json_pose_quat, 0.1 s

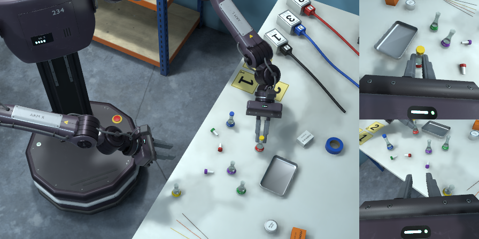R 552 226 124, 14 80 -58, 99 -17 0, 28. L 584 529 63, 72 -39 -57, -48 -88 0, 12. Camera 1343 -44 1527, -52 20 -83, 37 93 -1
{"right": {"position": [0.552, 0.226, 0.124], "rotation": [0.296, -0.678, -0.573, -0.351], "gripper": 0.028}, "left": {"position": [0.584, 0.529, 0.063], "rotation": [0.115, 0.859, -0.217, 0.449], "gripper": 0.012}}

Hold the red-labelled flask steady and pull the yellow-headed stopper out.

{"right": {"position": [0.552, 0.226, 0.125]}, "left": {"position": [0.581, 0.505, 0.087], "rotation": [0.139, 0.847, -0.262, 0.442], "gripper": 0.000}}
